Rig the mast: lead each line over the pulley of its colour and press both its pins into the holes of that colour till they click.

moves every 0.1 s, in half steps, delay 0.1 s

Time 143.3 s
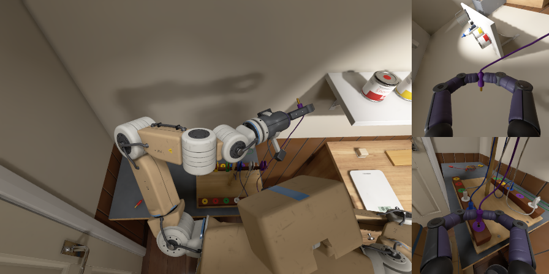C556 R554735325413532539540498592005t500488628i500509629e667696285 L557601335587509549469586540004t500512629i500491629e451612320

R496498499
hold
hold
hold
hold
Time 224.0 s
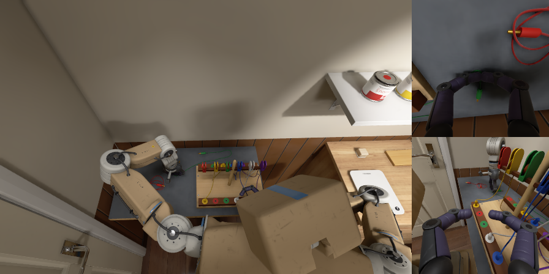C556 R528715316409530528530500595027t500478630i500522630e649694305 L455754359501600509401500511000t500508631i500495632e419658322

Lt500513500i500484499
Lt500512500i500485500
Lt500507500
L501492496
L501478496
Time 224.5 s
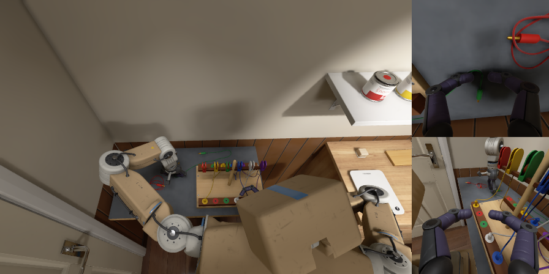C556 R528715316409530528530500595027t500478630i500522630e649694305 L455754359501600509401500511025t500522630i500480630e419658322

L502464501
L504458512
L505458526
L508470540
L509484549
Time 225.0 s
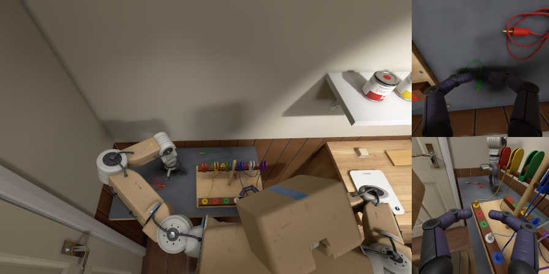C556 R528715316409530528530500595027t500478630i500522630e649694305 L455746363501600509401500511027t500522630i500479630e420654323

L506492543500500500500
L505494532
L503494514
hold
hold
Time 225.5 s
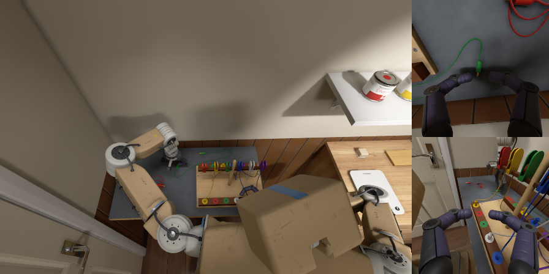C556 R528715316409530528530500595027t500478630i500522630e649694305 L456744371501600508401500511027t500522630i500479630e424654327

hold
hold
hold
L503498499
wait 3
L504504495500508500500
L504512495500516500500
L502518494500520500500
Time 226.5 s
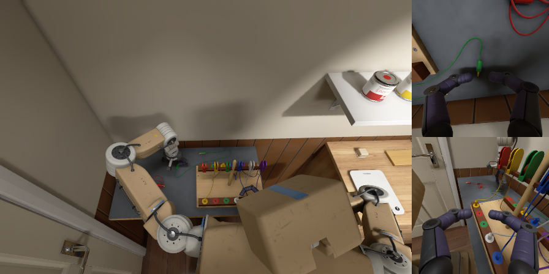C556 R528715316409530528530500595027t500478630i500522630e649694305 L457746371502600508401500516027t500522630i500479630e425654327

L501518496500522500500e505500504
L502524494500518500500e508506507
L503528497502510501500t500494500i500505500
L501530496
L501528496t500495500
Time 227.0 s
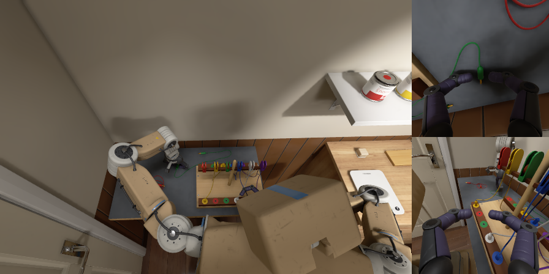C556 R528715316409530528530500595027t500478630i500522630e649694305 L457753371503600508404500528021t500519630i500481630e425657328

L501514496500500500500t500497500i500505500
hold
Lt500498501i500504501
Lt500497501i500504501
Li500504501
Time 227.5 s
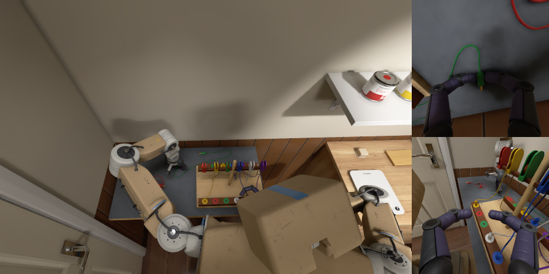C556 R528715316409530529530500595027t500478630i500522630e649694305 L457755371502600509404500528011t500515630i500487630e426658328

Lt500501500i500501500
Lt500495496i500511494
Lt500487491i500520485
Lt500482487i500526479
Lt500483489i500524482
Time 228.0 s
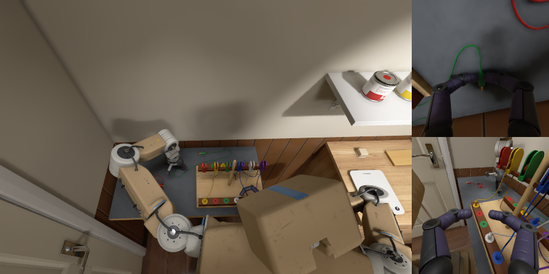C556 R528715316409530528530500595027t500478630i500522630e649694305 L457756371503600508404500528005t500513628i500491628e426658328

Lt500483489i500525482
hold
Li500526481
L503488499
L503478499
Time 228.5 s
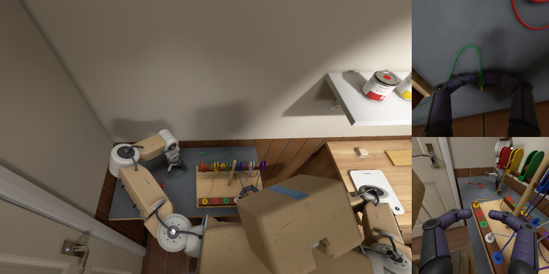C556 R528715316409530528530500595027t500478630i500522630e649694305 L457756370503600508404500528004t500512628i500491629e426658328

L503460499
L501442498501500498500
L503420499506498491500
L504402501513494484500
L503384503520490476500
